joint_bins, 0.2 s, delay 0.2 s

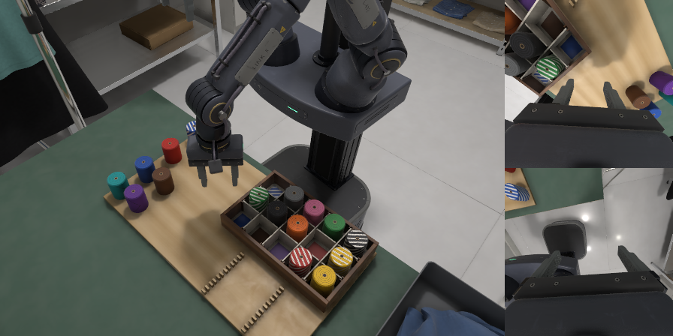R joints -10 -13 -13 121 -24 73 5, 281 -301 261, 0 0 -100, 0 -100 0, 110. L joints -27 44 -27 92 -2 50 57, 507 152 110, 0 0 -100, 76 -65 0, 57. Torso joints 502. Base. Camera 806 611 780, -43 -49 -76, -75 66 -1

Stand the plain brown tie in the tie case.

128 128 128 128 128 128 128 255 123 148 132 98 132 142 140 131 128 128 128 128
